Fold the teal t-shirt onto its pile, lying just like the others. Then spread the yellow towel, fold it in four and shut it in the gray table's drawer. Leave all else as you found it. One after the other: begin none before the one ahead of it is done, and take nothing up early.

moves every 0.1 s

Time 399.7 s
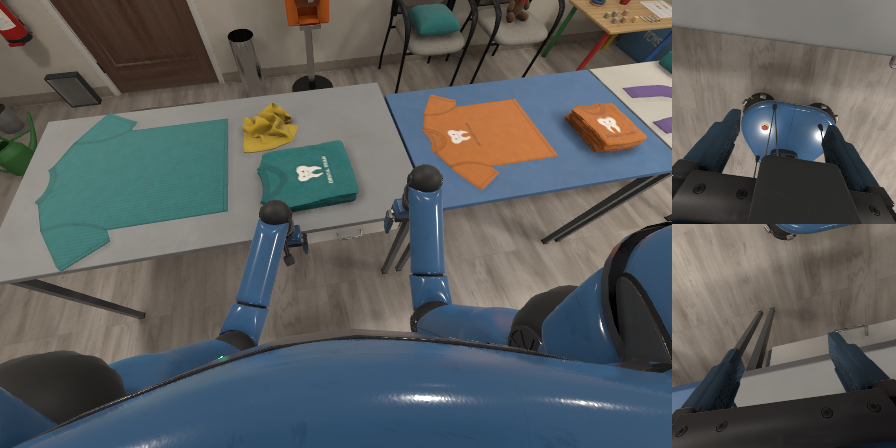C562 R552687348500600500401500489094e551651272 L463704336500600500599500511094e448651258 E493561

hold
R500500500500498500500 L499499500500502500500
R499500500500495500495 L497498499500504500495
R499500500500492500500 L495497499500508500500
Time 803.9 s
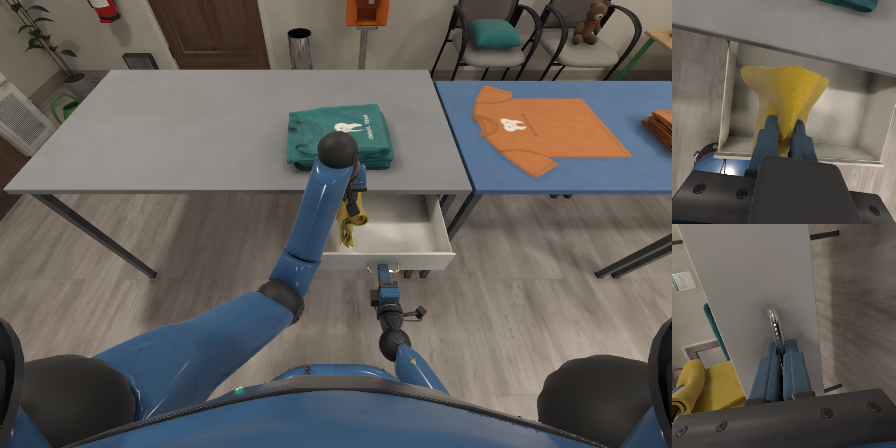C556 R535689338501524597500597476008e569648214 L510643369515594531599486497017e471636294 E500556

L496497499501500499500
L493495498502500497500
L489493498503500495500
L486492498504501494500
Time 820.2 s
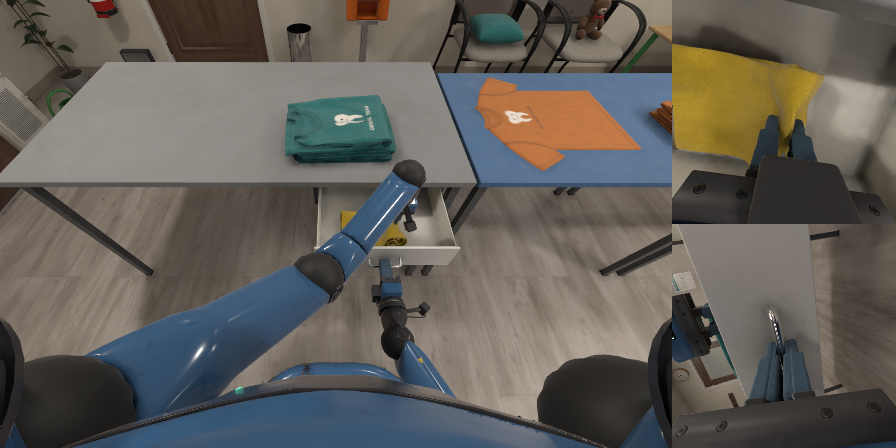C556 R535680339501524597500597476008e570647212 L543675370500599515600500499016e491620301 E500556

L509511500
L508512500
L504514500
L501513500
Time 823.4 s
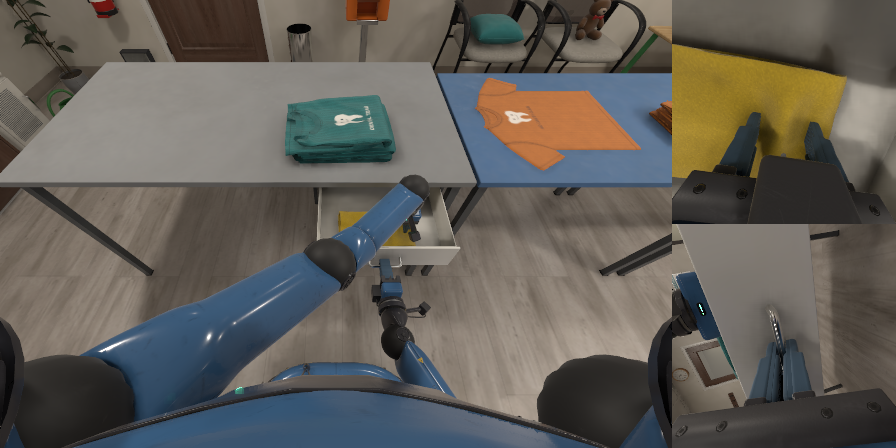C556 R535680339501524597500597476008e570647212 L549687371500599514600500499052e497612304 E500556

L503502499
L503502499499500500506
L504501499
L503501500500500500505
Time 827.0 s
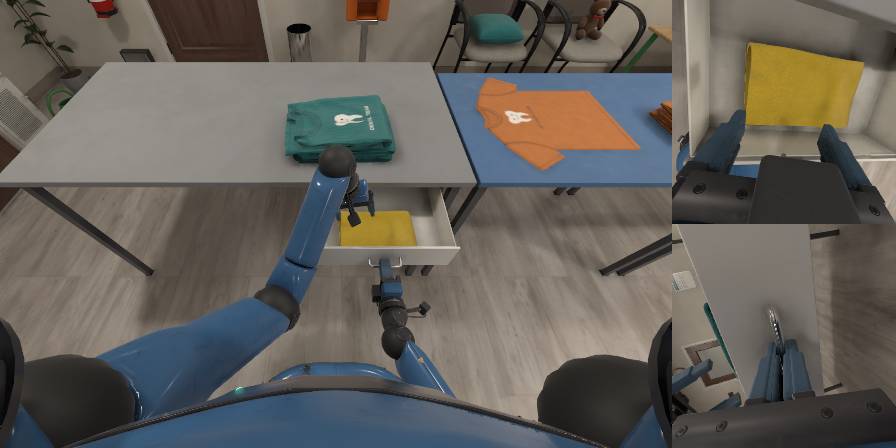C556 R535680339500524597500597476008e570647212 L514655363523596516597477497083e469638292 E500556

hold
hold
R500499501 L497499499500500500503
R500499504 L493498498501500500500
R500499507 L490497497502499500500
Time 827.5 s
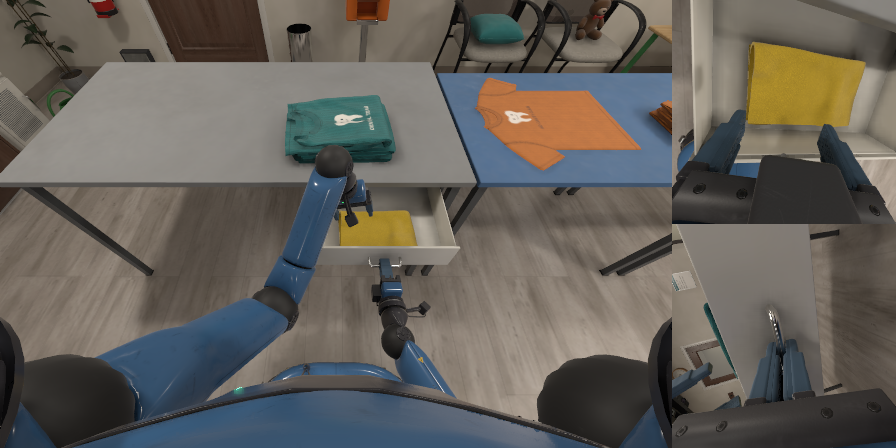C556 R535680339500524597500597476008e569647213 L512654362523596517597477497083e468639292 E500556

R500499510 L487496497503499500500
R500499512 L485496497503500499500
R500499512 L483496497503500499500
R500499512 L483495497503500500500
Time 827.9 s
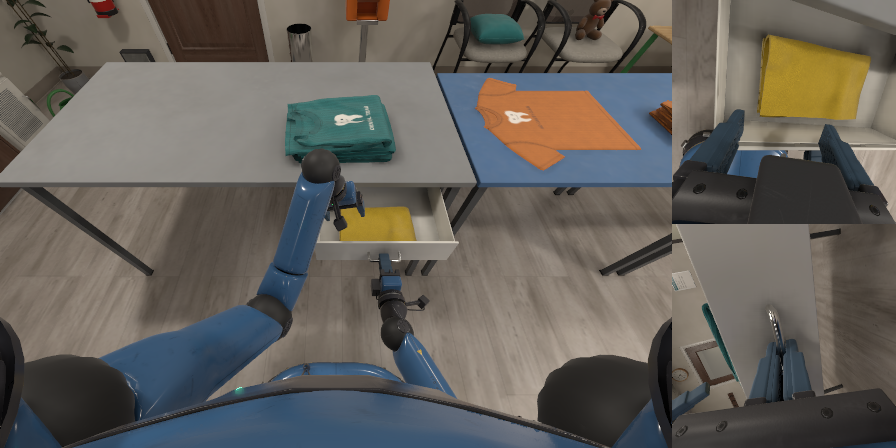C556 R535680343500524597500597476008e566648215 L506652361524595521597476496086e464642288 E500556

R500499513 L483496496503500500500
R500499513 L483496496503499499500
R500499513 L483496496503499499503
R500499513 L482495496504500500500
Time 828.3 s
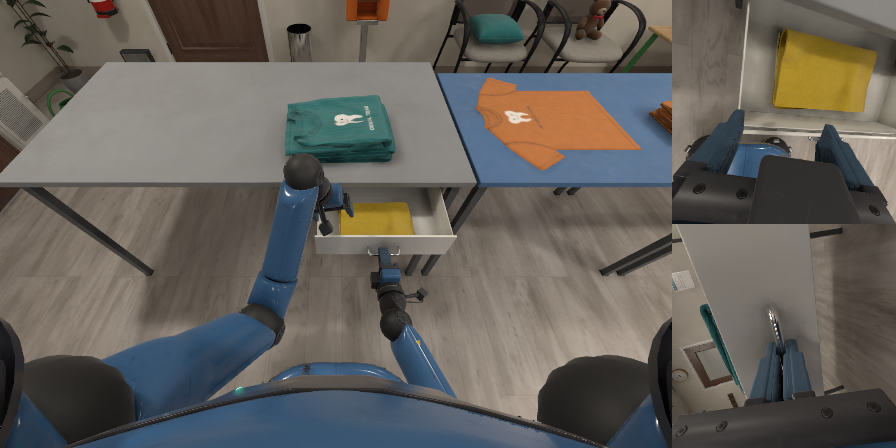C556 R535680349500524597500597476008e563650219 L498650359525593526597475496086e461644285 E500556

R500499513 L482495496504500500500
R500499512 L483495496503499499500
R500499512 L483496496503500499500
R500499513 L483495497503500500500
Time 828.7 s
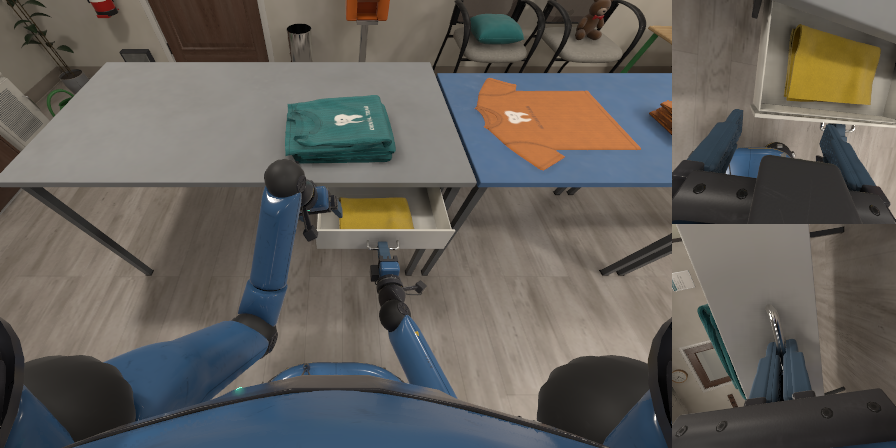C556 R535680354500524597500597476008e561651223 L490648358526591531597475495089e457647281 E500556

R500499513 L483495496503499500500
R500499513 L483496496503500499500
R500499513 L483496496503500499500
R500499515 L483497497503499500500
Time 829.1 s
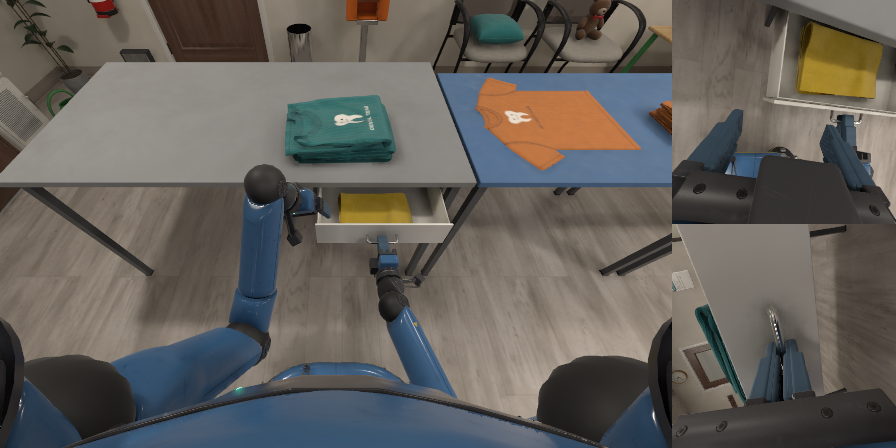C556 R535680359500524597500597476008e559652227 L483646356526590536596474494089e453648278 E500556

R500499517 L485498497503499501500
R500499519 L485499497502500502500
R500499520 L485500498501500502500
R500499520 L485500498501499502500
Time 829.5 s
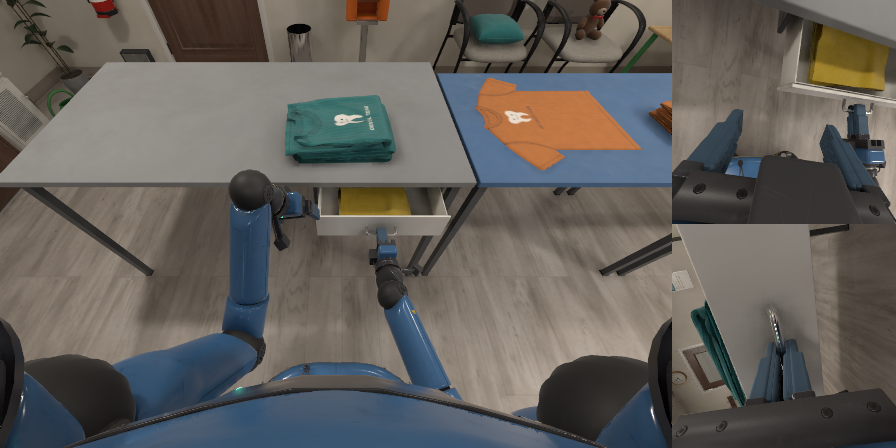C556 R535680367500524597500597476008e556654234 L476646355524589539597476494089e451649276 E500556

R500499520 L485500498502499502500
R500499519 L485500498502499502500
R500499519 L485500498501499502503
R500499520 L485500498501499502500
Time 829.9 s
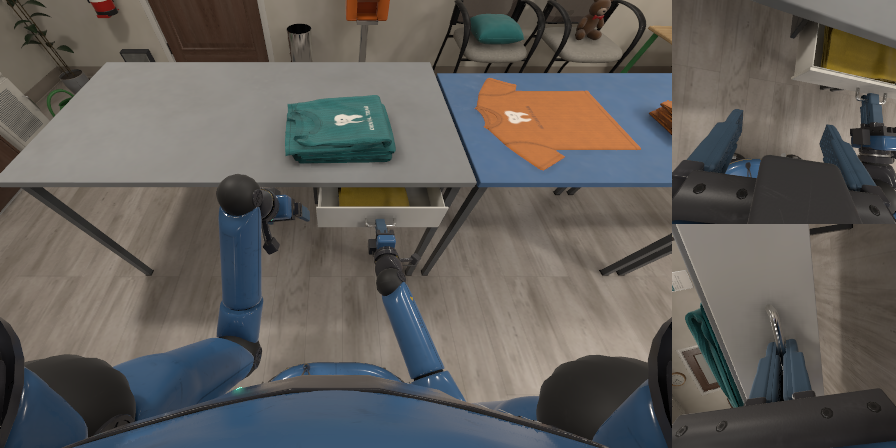C556 R535680375500524597500597476008e554654241 L469646354521588542598479495089e449650273 E500556

R500499520 L485500498502500502500
R500499519 L485500497502500502500
R500499519 L485500497502499502500
R500499520 L485500498502499502500
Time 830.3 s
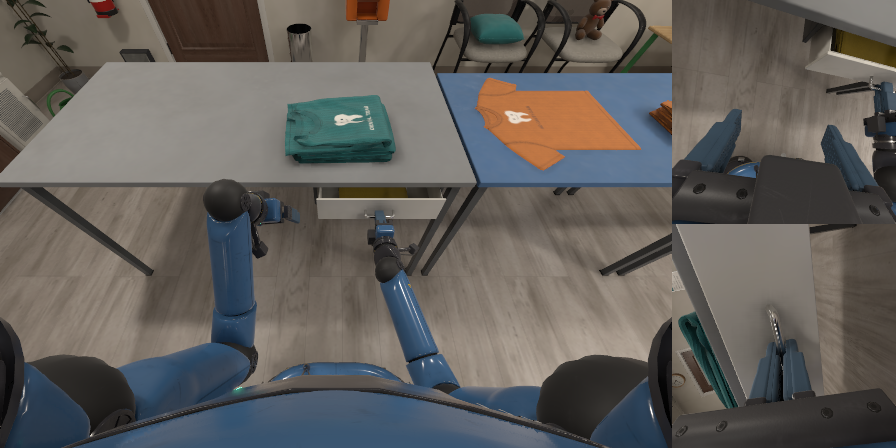C556 R535680383500524597500597476008e552654249 L462646353518588545598482495092e447651271 E500556

R500499520 L485500498501499502500
R500499519 L485500498501499502500
R500499519 L485500497502500502500
R500499518 L487500497502500502500
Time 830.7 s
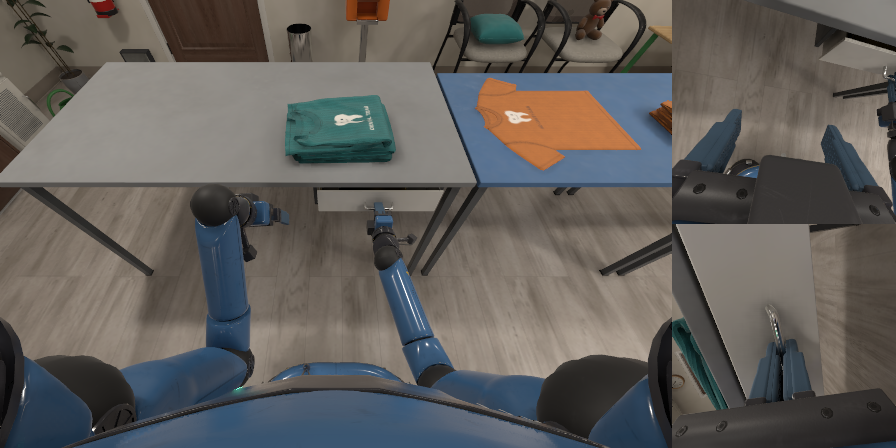C556 R536680391500524597500597476008e551654257 L456646352515587547599485495092e446652268 E500556

R500499516 L488500498
R500499512 L491500499501499501500
R500499507 L493500499
R500499504
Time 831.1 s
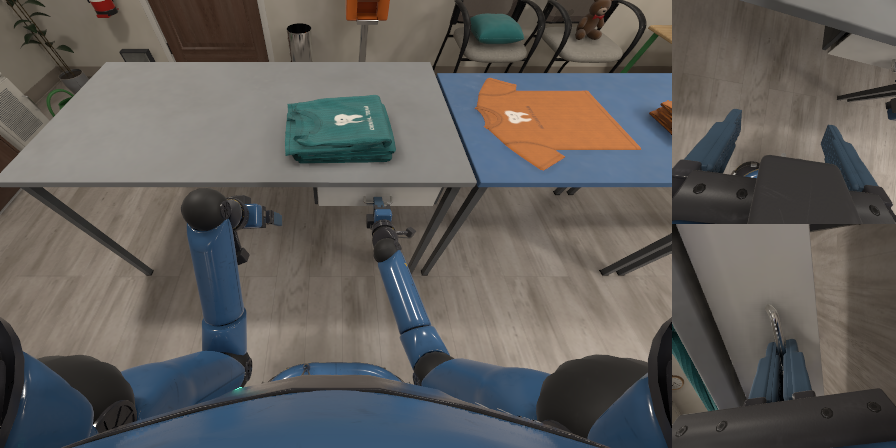C556 R536680396500524597500597476008e550653262 L451646351514586548599487496092e445652267 E500556

hold
hold
hold
hold
L500500501
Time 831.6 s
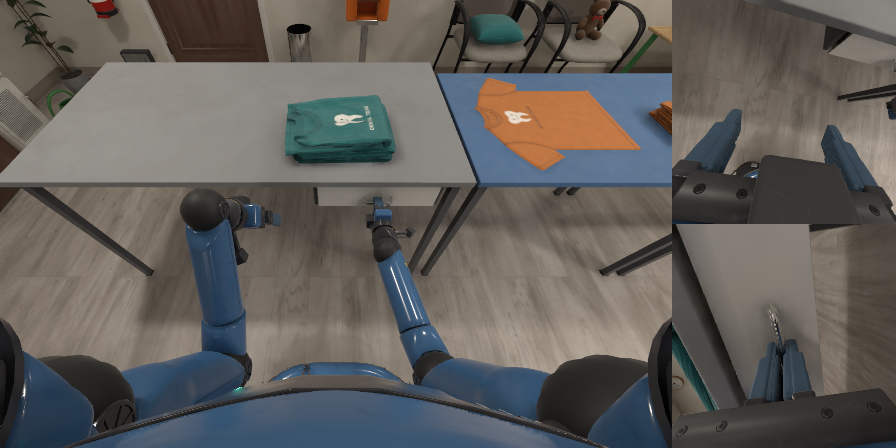C556 R536680397500524597500597476008e550653262 L451646351514586548599487496092e445652267 E500556

L499501502
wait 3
R500499505
hold
R500499506
R500499507
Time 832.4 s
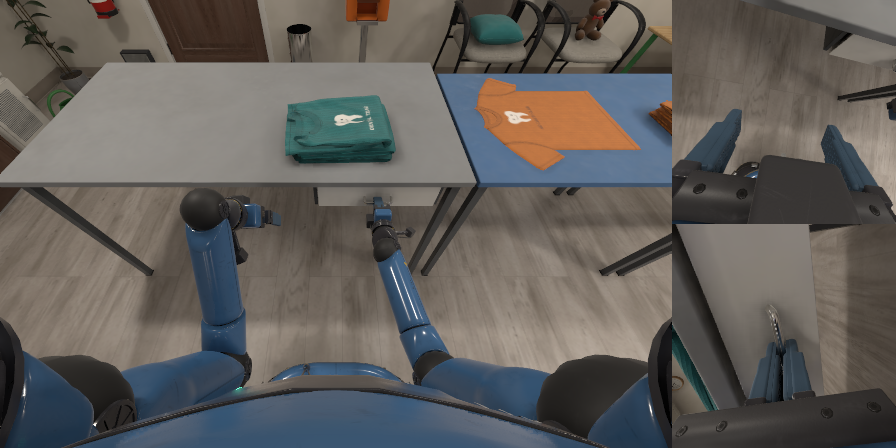C556 R536680397501524597500597476008e550653263 L451646351514586549599487496092e445652267 E500556

hold
hold
R500499506500501501510
R500499505500501501511
R500499503
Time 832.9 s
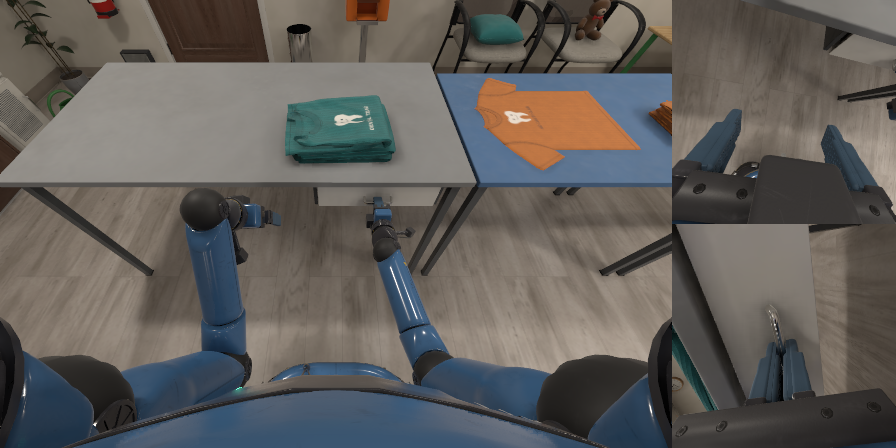C556 R536680397501524597500597476008e550653262 L451646351514586548599487496092e445652267 E500556

R500499502500500501520
R500499501
R501500497
hold
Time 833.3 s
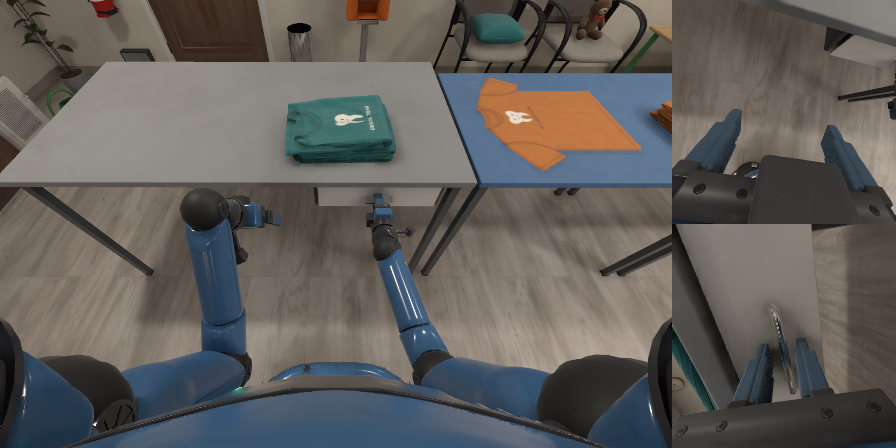C556 R536680396501524597499597476028e550653262 L451646351514586548599487496092e445652266 E500556

hold
hold
hold
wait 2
R500500499
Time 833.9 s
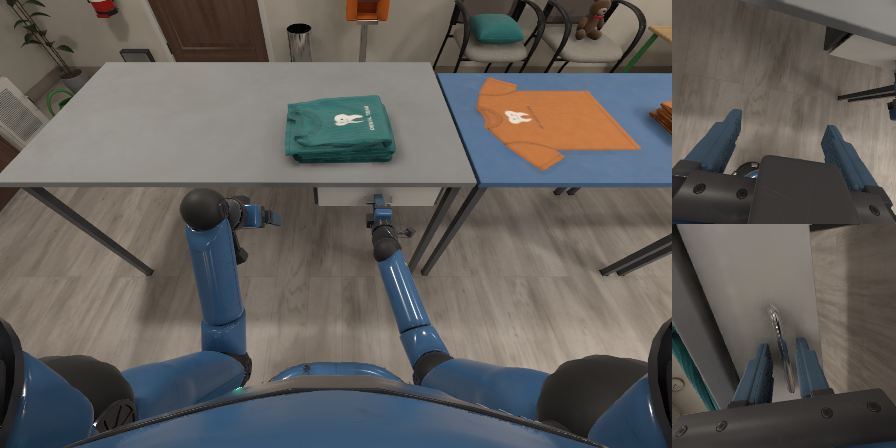C556 R536680396501524597499597476028e550653262 L451646351514586548599487496092e445652267 E500556

R500501499
hold
hold
hold
R500499496
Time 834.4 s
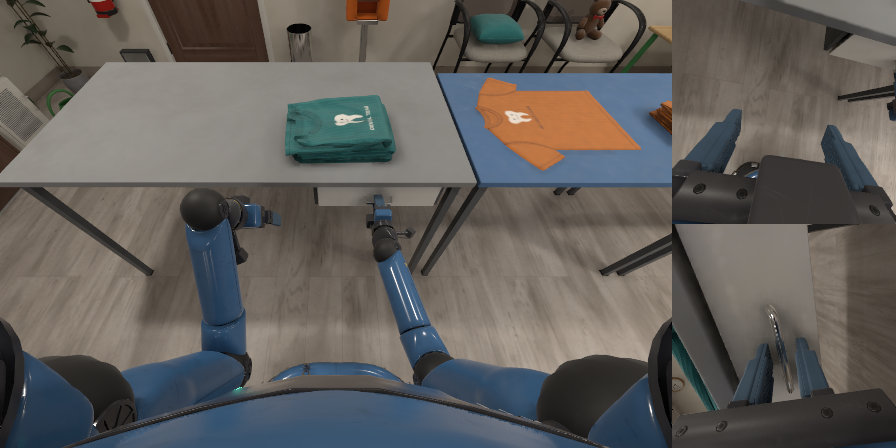C556 R536680396501524597499597476028e550653262 L451646351514586548599487496092e445652267 E500556

R500498490
R500498485
R501498481500500500505
R502497478
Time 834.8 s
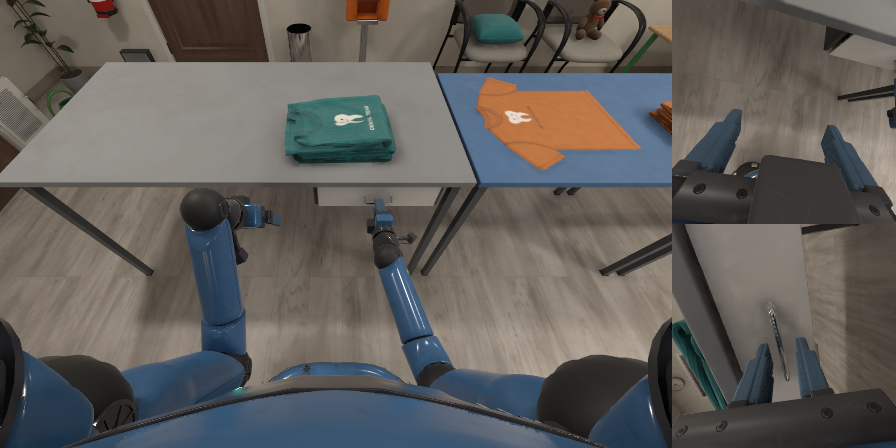C556 R536680390501525597499597475028e551654255 L451646351514586548599487496092e445652267 E500556

R503497476500500500517
R506497477
R509497477501500500528
R511496477
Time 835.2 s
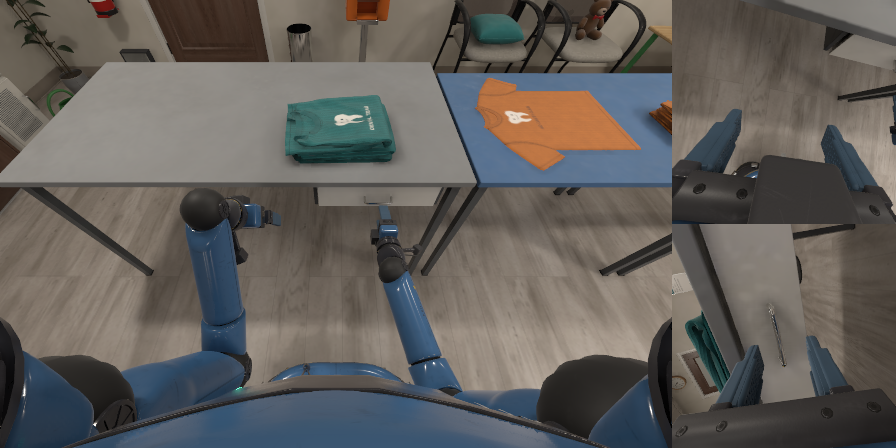C556 R538679379501524597499597476055e553654244 L451646351514586548599487496092e445652267 E500556

R511496478500500499512
R511496478
R511496478500500500512
R511496478
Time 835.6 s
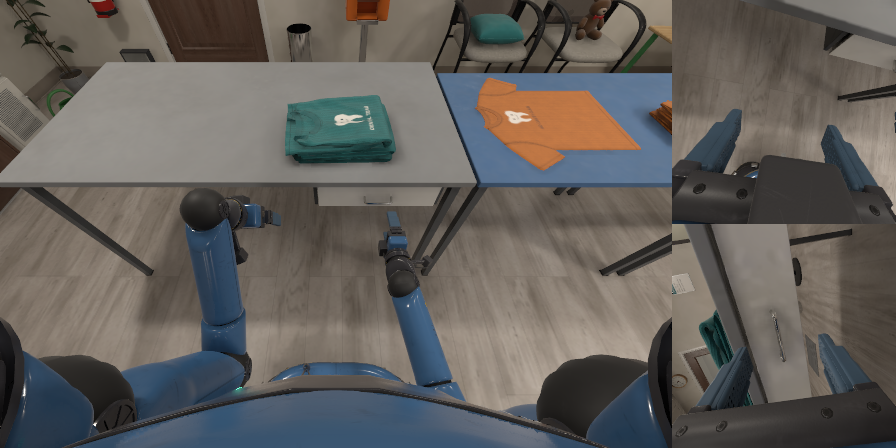C556 R543677369501524597500597476080e555654234 L451646351514586548599487496092e445652267 E500556

R511497478500500500509
R510497479
R509496482501500500505
R508497486
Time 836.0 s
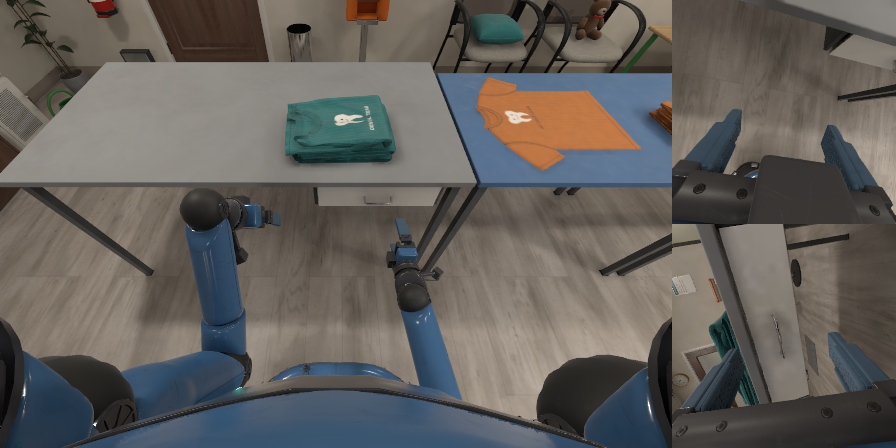C556 R547675360501524597500597476094e555652224 L451646351514586548599487496092e445652267 E500556

R505499491
R503499495
R501499499
hold
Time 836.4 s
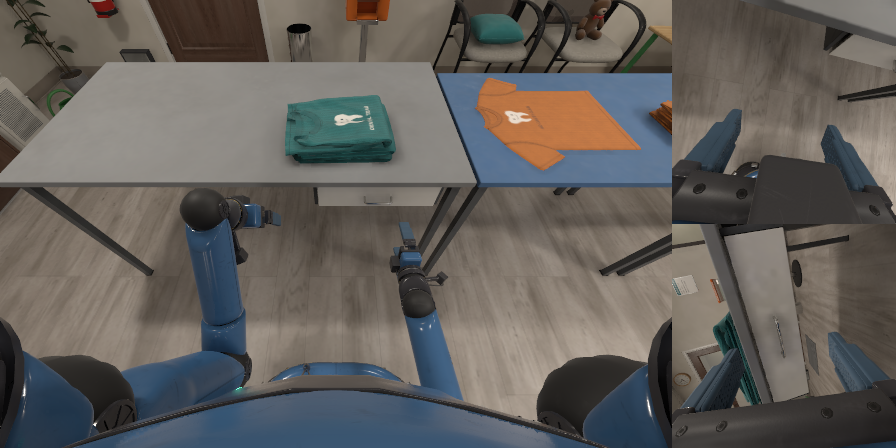C556 R549675357501524597500597476094e555651221 L451646351514586548599487496092e445652267 E500556

hold
hold
hold
hold
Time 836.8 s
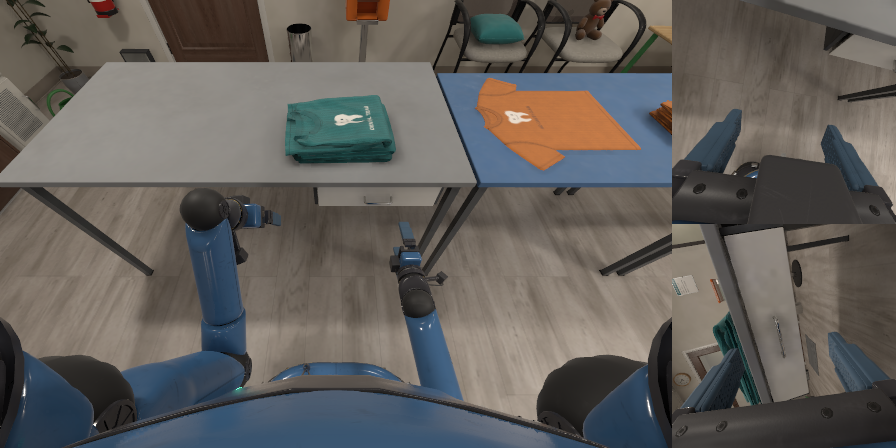C556 R549675357501524597500597476094e555651221 L451646351514586548599487496092e445652267 E500556

hold
hold
hold
hold
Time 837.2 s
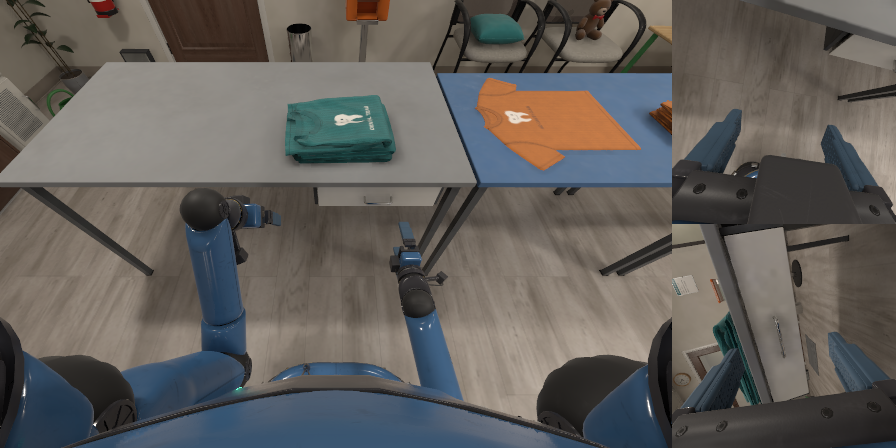C556 R549675357501524597500597476094e555651221 L451646351514586548599487496092e445652267 E500556

done
